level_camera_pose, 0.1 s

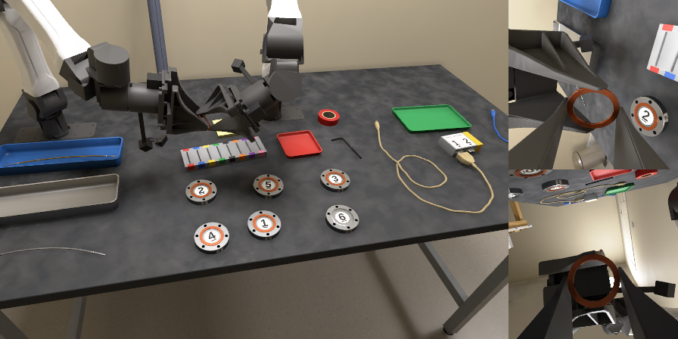R -99 422 615, 97 18 19, -19 0 98, 47. L -85 418 619, -82 52 -24, 51 85 11, 47. Camera 1393, 2 67 74, 100 -4 0
R475605404597518519481500598047 L479604405418552476551585511047

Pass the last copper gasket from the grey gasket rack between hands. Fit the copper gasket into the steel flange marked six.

R475605404597518519481500598060 L479605405418552476551585511046
